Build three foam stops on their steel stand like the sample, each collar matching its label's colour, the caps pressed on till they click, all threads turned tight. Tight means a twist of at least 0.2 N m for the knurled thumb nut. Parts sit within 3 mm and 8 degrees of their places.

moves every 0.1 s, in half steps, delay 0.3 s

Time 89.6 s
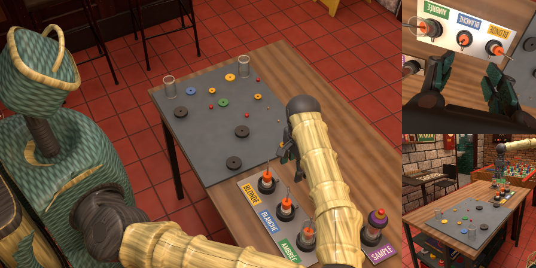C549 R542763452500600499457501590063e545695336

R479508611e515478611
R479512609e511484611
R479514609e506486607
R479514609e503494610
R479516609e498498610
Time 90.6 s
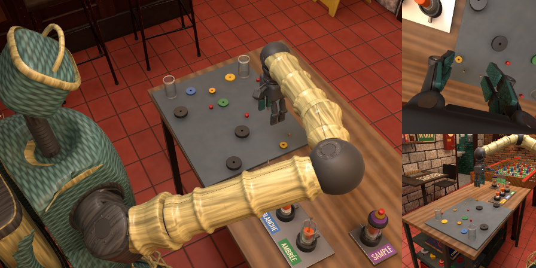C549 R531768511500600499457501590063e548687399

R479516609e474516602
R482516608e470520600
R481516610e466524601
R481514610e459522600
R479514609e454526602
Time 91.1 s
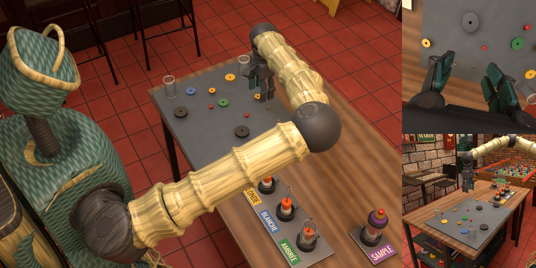C549 R525773544499600499457501590063e542691428

R479514609e450528596
R480516607e444530596
R482514608e437534597
R483516606e431540595
R484514598e430538587
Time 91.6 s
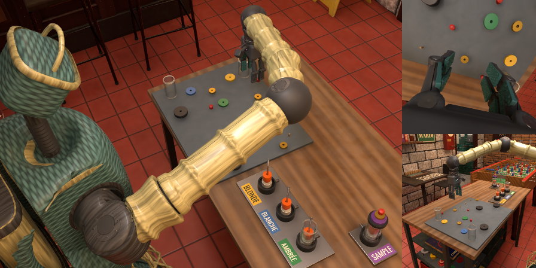C549 R519777573499600499457501590063e528699456

R487514581e435538575
R492512560
R496514540
R499510522
R500508511
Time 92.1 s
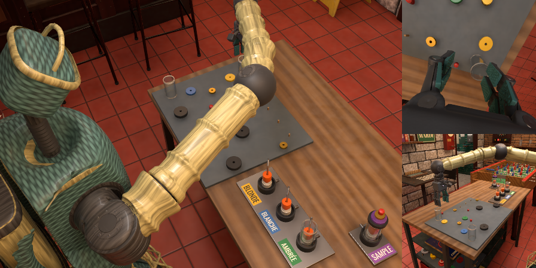C549 R515781596499600499457501590063e510710478

hold
hold
hold
hold
hold
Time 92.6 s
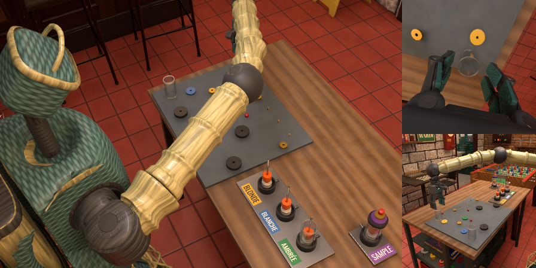C549 R515783600500600500457500590063e507712481

R503500499
hold
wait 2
R501514503
R505528504
R503536503
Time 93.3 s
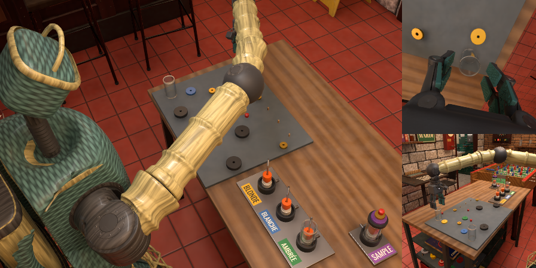C549 R515783600500600500457500590063e507712481

R501534503
R498528499
R498520499
R500514500
R500508500e503510499
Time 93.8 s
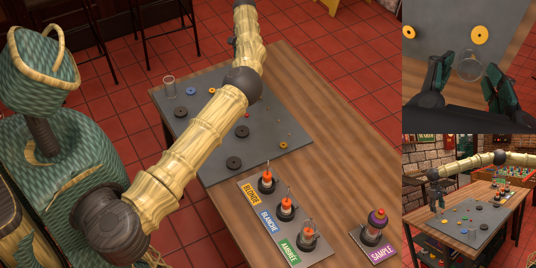C549 R516791601500600500457500590063e507716482

hold
hold
hold
R498500499500500500473
hold
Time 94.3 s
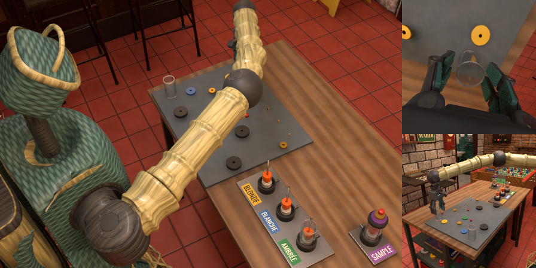C549 R516793601500600500457500590063e507718482

R500500500
hold
hold
hold
hold
R500500500500500500490
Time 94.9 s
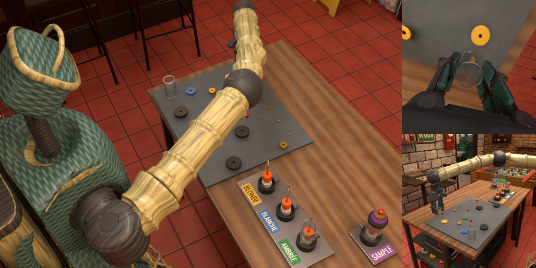C549 R516793601500600500457500590043e507718482

hold
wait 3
R501480498
R501458492
R504444469
R507448444e555454443
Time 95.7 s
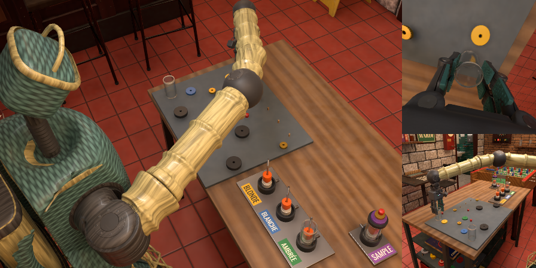C549 R516793601500600500457500590043e507717482

R513454419
R516464402
R514468395e572452403
R513468394e566462402
R515470393e557460403
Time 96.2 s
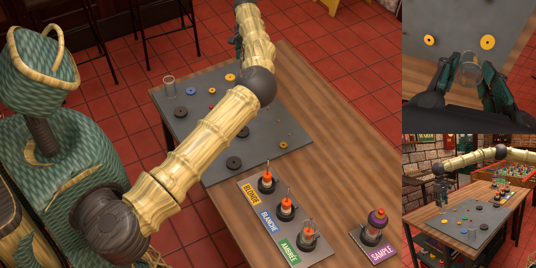C549 R518781587501600501457500590043e522703465

R515470393e551462402
R513468394e544464403
R514468395e540468402
R514468395e536472400
R514470395e531476402
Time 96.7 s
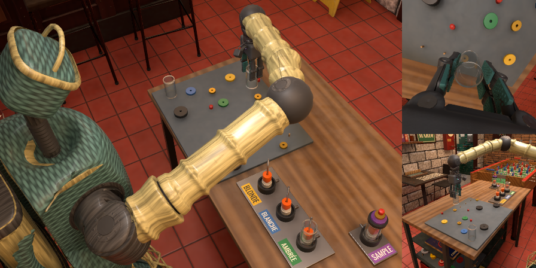C549 R521773559501600501457499590043e537692438

R514470395e526476398
R514468395e523478397
R514470395e518482397
R514470395e514484395
R514470395e513490394
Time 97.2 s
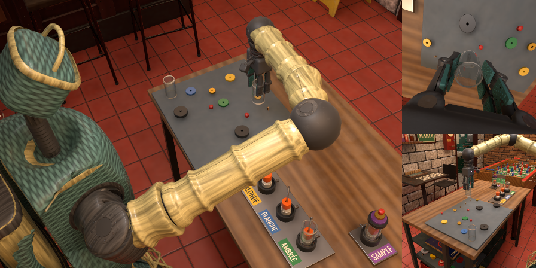C549 R525764530501600501457499590043e545685410

R515470393e509494393
R515470393e503496392
R514470395e499498391
R514470395e496504392
R514470395e494510393
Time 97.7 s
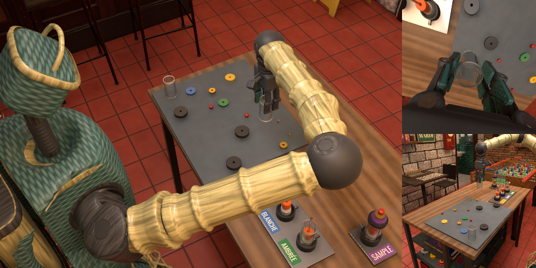C549 R529756501500600501457499590043e548682381

R515474393e490516391
R514480395e486520392
R515490393e483528388
R516496392e479536391
R516500392e477542392
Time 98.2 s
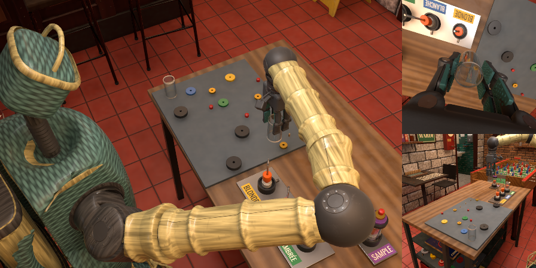C549 R533749473500600501457499590043e545685350

R514500395e473548395
R512508407
R510520426
R506548455
R502574479
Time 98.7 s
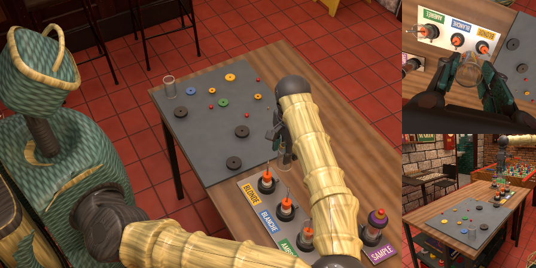C549 R537748444500600501457499590043e539697321

R501584494
R501578498e506532496
R498558499e505526498
R498538499
R499520502
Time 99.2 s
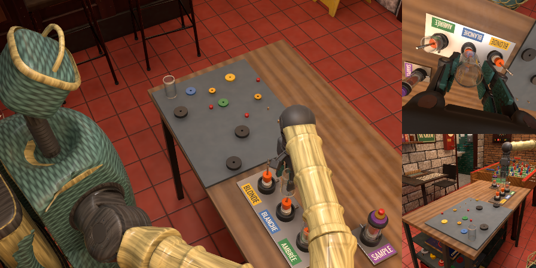C549 R538765435500600500457500590043e538706315

R497512501
hold
R500502500
hold
hold
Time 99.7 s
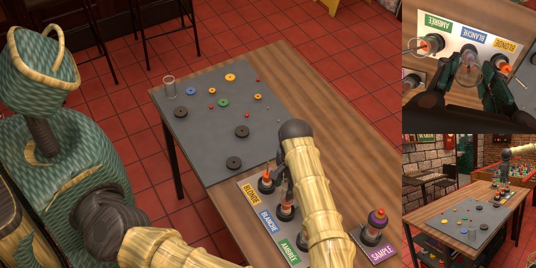C549 R538773435500600500457500590043e538708315

hold
hold
R497498501
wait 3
R499512502
R499528502
R499542502
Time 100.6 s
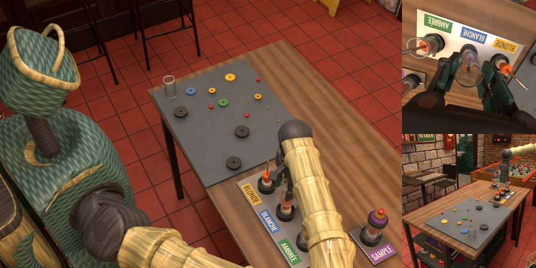C549 R538774435500600500457500590043e538708315

R499548502
R498542499
R497528501
R497518501
R497516501
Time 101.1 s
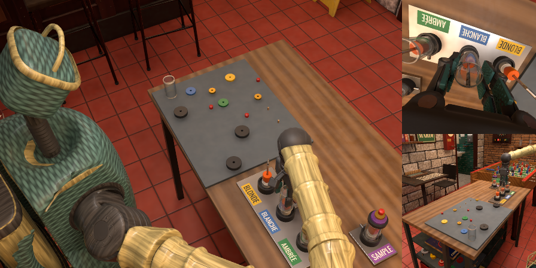C549 R538784435500600500457500590043e539710316

R500516500
R500514500
R497510503
hold
hold
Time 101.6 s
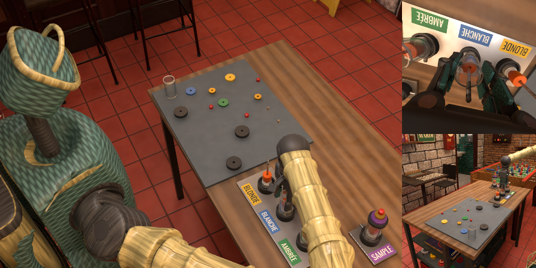C549 R538789435500600500457500590043e540711317

hold
R497502501502500501517
hold
hold
hold
hold
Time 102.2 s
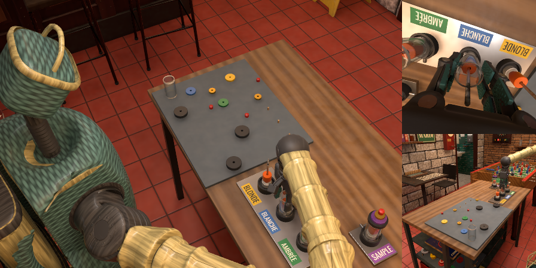C549 R538789435501600499457501590053e540711317

hold
R500478500
R500452500e495496496
R499424502
R497408503
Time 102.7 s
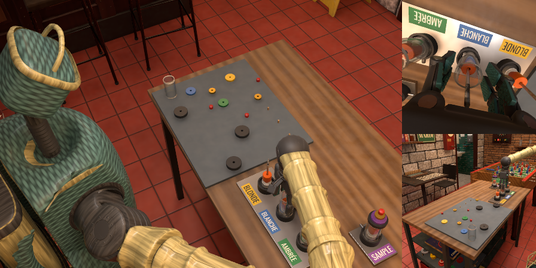C549 R538786435500600500457500590060e539711317

R494408508
R488424519
R471452542e515464546
R454478567e526460570
R444494585e530452591
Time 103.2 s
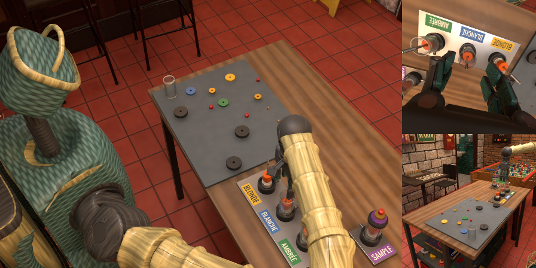C549 R536764438500600500457500590060e538704317

R437498591e529450606
R436498592e525454609
R434500593e520456615
R436506594e516460616
R436508594e511466616
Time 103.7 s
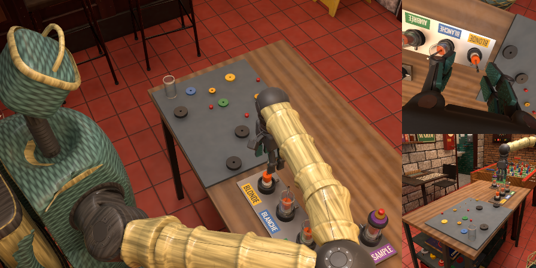C549 R520762461501600499457501590060e545691342

R435510592e506472618
R435514592e502478616
R436516592e497482618
R436516592e491484618
R436516592e487490616
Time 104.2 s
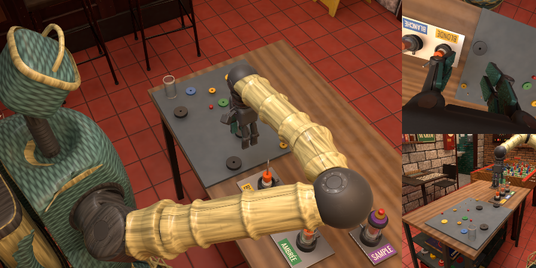C549 R505765484501600499457501590060e548682375

R436516592e483496615
R437516591e478498612
R436518592e472500610
R436516592502500501500e467502608
R436516592e465506607
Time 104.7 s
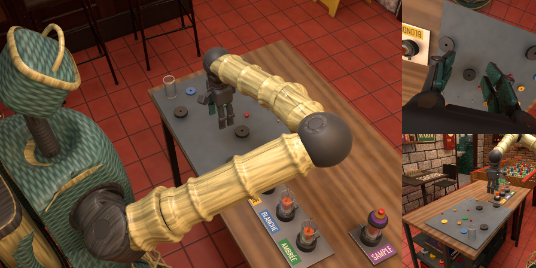C549 R487769509501600499457501590060e543679408

R439516591e460508603
R436518592e457512601
R436518592e454516598
R436516592e448516595
R436516592e446518590
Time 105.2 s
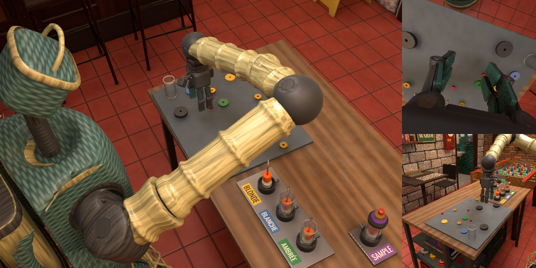C549 R469774536500600499457501590060e533681438

R436516592e442522588
R438516593e440524583
R439516591e437526580
R446516581e440524570
R452516571e448522556
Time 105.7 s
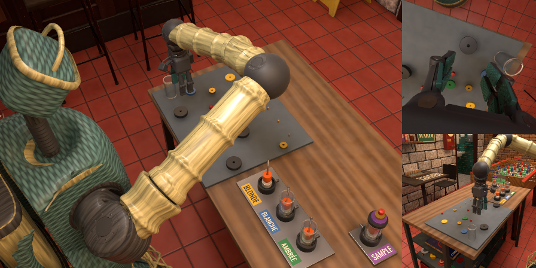C549 R453778559500600499457501590060e517687464

R465516552e460520542
R480514533
R490512518
R495506511502500501500
R498504506
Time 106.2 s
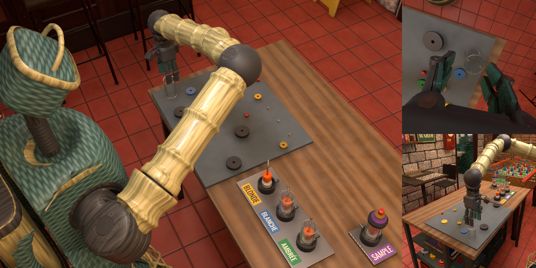C549 R442782575500600499457501590060e504693478

hold
hold
hold
hold
R498512499
R499528497
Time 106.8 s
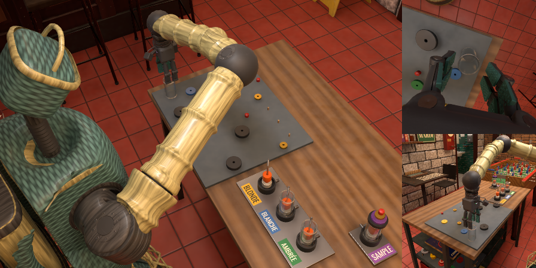C549 R441783577500600500457500590060e503693479

R501538498e505522504
R500536500e504524506
R500530500
R500520500
R498512499
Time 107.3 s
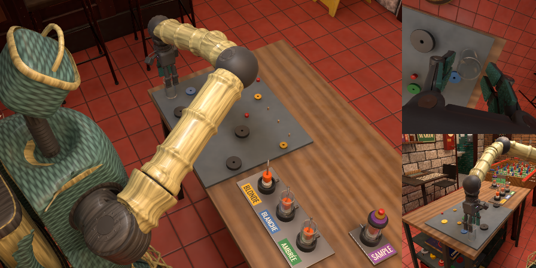C549 R441790577500600500457500590060e503697480

R498506499
hold
R500500500
R500500500500500500475
hold
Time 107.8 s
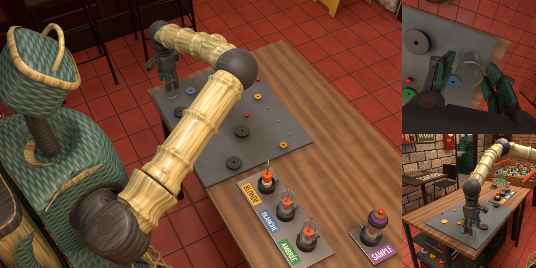C549 R441793577500600500457500590060e503699481

hold
hold
hold
hold
hold
hold
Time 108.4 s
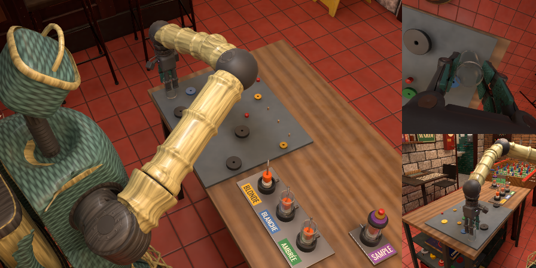C549 R441794577500600500457500590044e503699481

R502480494
R509460489e512478481
R525446467e531468463
R541446446e547462446
R552454429e558460431
R559462419e561466424
R561468418e561470419
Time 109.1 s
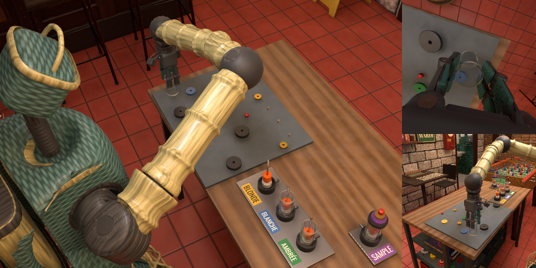C549 R447782568500600501457499590044e509692473

R561470418e560474417
R562470416e557474413
R563468414e552474409
R562470416e548478408
R561472418e545482406
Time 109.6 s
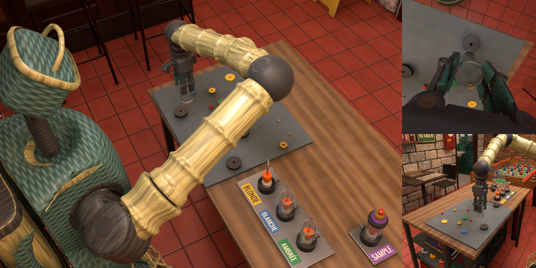C549 R462774548500600501457499590044e525683451

R564470417e542482403
R562470416e538486401
R562468416e535488398
R562470416e532492394
R562470416e529496393
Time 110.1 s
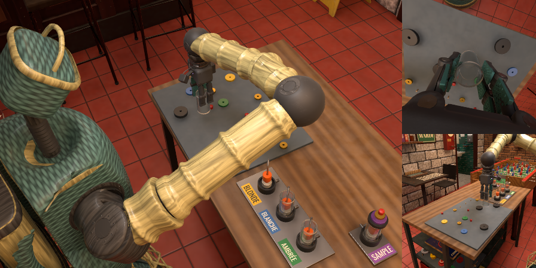C549 R479766525500600501457499590044e538678424

R562470416498500499500e522498392
R563470414e519500390
R562470416e514504391
R561470418e510506391
R561472418e506512394
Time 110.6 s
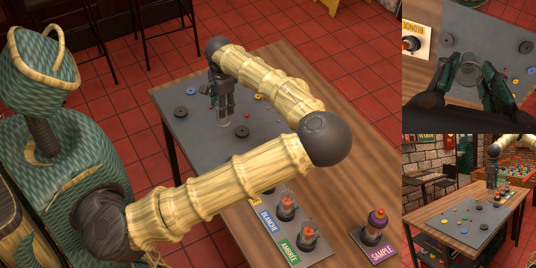C549 R497757499500600501457499590044e545677394

R562470416e503514392
R562470416e499518391
R563476414e494522393
R562486416e491528398
R554502430e493530414
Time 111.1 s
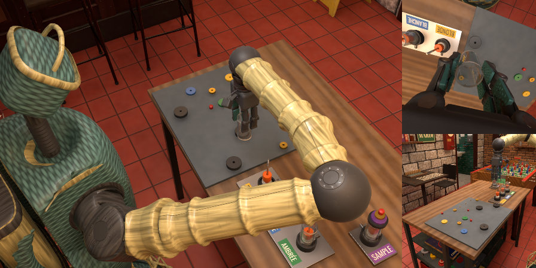C549 R512750479500600501457499590044e546681364

R543518445e496532437
R525550467e502532464
R512576483e508534486
R504582495e511532500
R500574500e511528505
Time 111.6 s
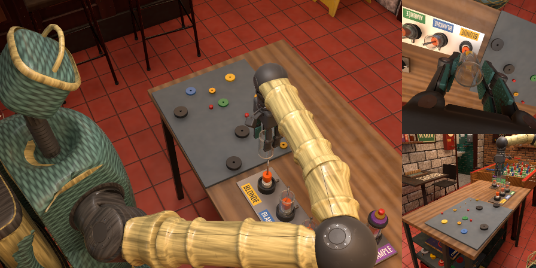C549 R525754462499600500457499590044e545690343

R498558499e508522506
R498538499e506514502
R499522502
R499512502
hold
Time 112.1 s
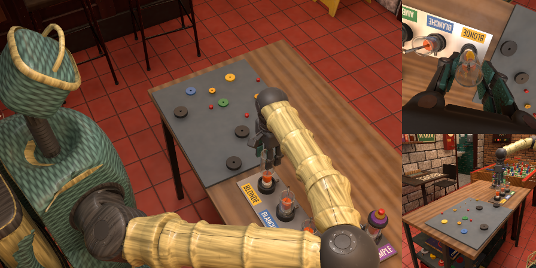C549 R525771461500600500457500590044e548696344

hold
R500498500
hold
R500502500
R500512500
R500526500
R499542502
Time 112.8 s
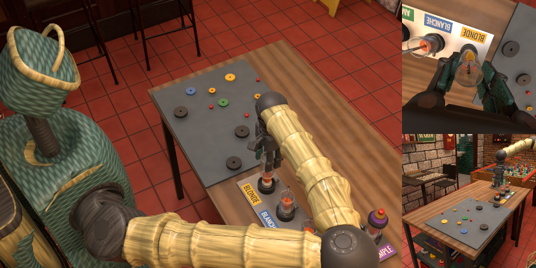C549 R526773461500600500457500590044e548697345

R499550502e508522506
R498544499e507522505
R500528500e504514500
R497518501
R497516501
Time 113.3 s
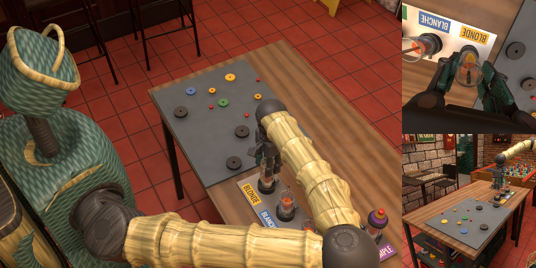C549 R526783461500600500457500590044e549701346

R499516502
R500514500
hold
hold
R498502499500500500516
